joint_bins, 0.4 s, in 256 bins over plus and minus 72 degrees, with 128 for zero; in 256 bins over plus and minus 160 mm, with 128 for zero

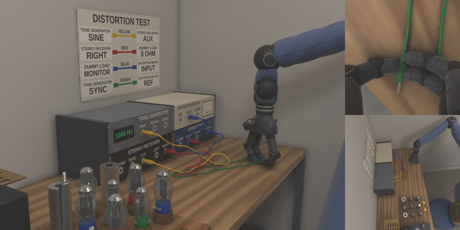R joints 114 67 -128 112 -71 2 151, 640 -513 1, 1 0 -100, 94 -33 1, 5, tips 0 -15 157, 15 11 159, -15 13 159. Torso joints 676. Base. Camera -6 528 403, 71 -68 -19, -69 -72 0

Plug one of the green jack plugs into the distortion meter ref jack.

130 129 129 129 125 129 122 0 128 129 128 128 127 128 128 127 128 128 128 128 128
